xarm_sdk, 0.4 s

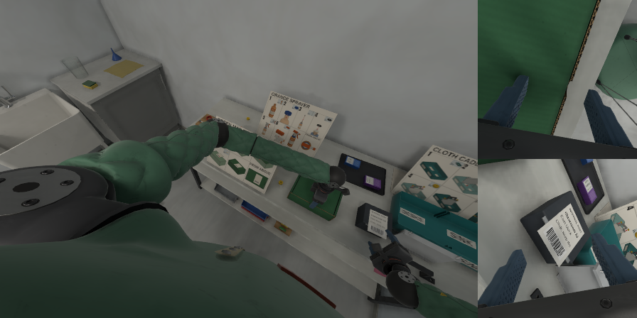R 480 -442 146, 83 -5 -56, 52 -30 80, 75. L 573 -184 96, -6 0 -100, -99 13 6, 65. Base. Camera 129 21 895, 53 24 -81, 40 -92 -1
right.set_servo_cartesian([479.8, -441.6, 146.0, 125.1, -12.7, 77.7])
right.set_gripper_position(579)
left.set_servo_cartesian([572.6, -184.5, 95.8, 176.5, -0.5, -97.4])
left.set_gripper_position(500)
base.move(0.0, 0.0, 0.0)

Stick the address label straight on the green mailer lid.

right.set_servo_cartesian([477.4, -471.8, 142.5, 127.9, -0.4, 84.0])
left.set_servo_cartesian([571.4, -182.9, 124.7, 178.7, -2.4, -81.5])
left.set_gripper_position(570)
